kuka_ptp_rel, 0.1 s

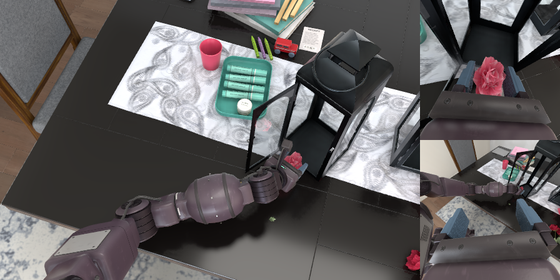R joints 85 49 -21 138 -95 64 15, 451 8 478, 15 92 -36, 98 -9 19, 94. L joints 46 39 -11 83 0 -55 -131, 824 405 78, 81 31 -49, 36 -93 1, 55. Torso joints 163. Camera 349 -16 1292, 21 43 -88, 89 -46 -1

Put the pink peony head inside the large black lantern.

L: PTP_REL {A1 2.42, A2 -0.16, A3 -0.55, A4 -4.63, A5 0.54, A6 2.37, A7 -0.55}
L: GRIP(54.0)
